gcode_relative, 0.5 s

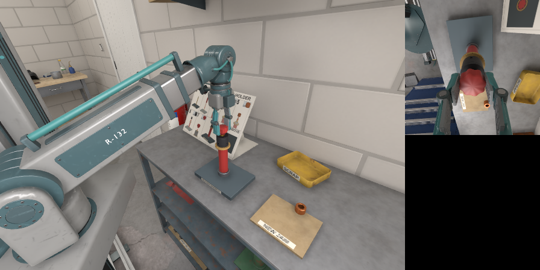R 468 290 1031, 0 0 -100, 81 59 0, 39. Base. Camera 404 -276 1336, -1 87 -50, 100 -4 -9

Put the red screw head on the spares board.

G91 G1 X0.1 Y0.0 Z0.3 A0.0 B0.0 C55.5 S29.1
